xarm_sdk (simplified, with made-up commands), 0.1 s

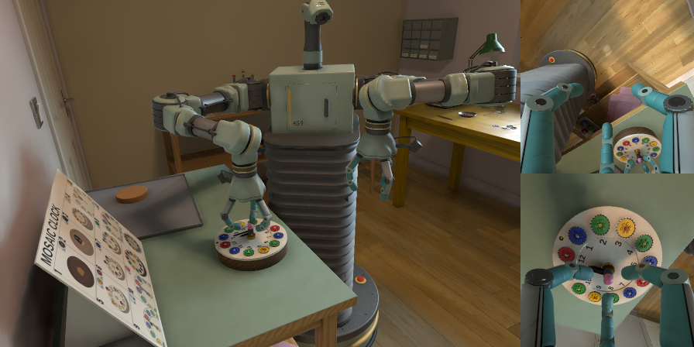R 512 -122 871, 0 0 -100, -52 86 0, 45, tips 0 -30 134, 26 15 136, -26 15 136. L 410 189 947, 0 0 -100, 90 44 0, 80, tips 0 48 147, 42 -24 147, -41 -24 146. Base. Camera 1308 113 1368, -89 -22 -39, -21 97 -6
right.set_servo_cartesian([512.3, -122.4, 871.4, 179.8, -0.1, -148.8])
right.set_gripper_position(267)
right.move_thumb(0.0, -30.3, 134.2)
right.move_index(26.1, 15.4, 135.6)
right.move_middle(-26.1, 15.4, 135.6)
left.set_servo_cartesian([410.0, 188.8, 947.3, -179.8, 0.1, 116.2])
left.set_gripper_position(477)
left.move_thumb(0.0, 48.1, 146.7)
left.move_index(41.6, -23.8, 146.6)
left.move_middle(-41.1, -23.6, 146.4)
base.move(0.0, 0.0, 0.0)

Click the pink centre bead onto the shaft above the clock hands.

right.set_servo_cartesian([505.7, -126.9, 897.9, 179.8, -0.1, -148.8])
right.set_gripper_position(355)
right.move_thumb(0.0, -38.1, 139.3)
right.move_index(32.1, 18.7, 138.6)
right.move_middle(-32.2, 18.7, 138.6)
left.set_servo_cartesian([410.0, 188.8, 947.2, -179.8, 0.1, 116.2])
left.move_thumb(0.0, 48.4, 146.3)
left.move_index(41.3, -23.6, 146.9)
left.move_middle(-40.7, -23.0, 146.4)
base.move(-0.1, 0.0, 0.0)
